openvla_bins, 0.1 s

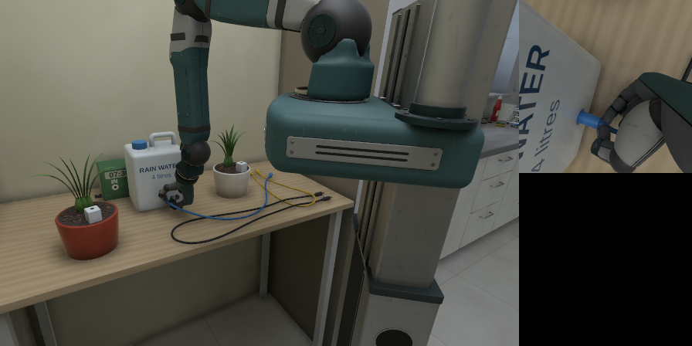R -295 90 938, -88 39 28, 47 66 58, 0, tips 17 37 106, 19 56 108, 7 45 63. Base. Camera 466, 4 -93 -35

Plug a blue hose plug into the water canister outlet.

128 127 128 128 129 128 1 128 129 127 128 127 127 128 128 128 128 128 128
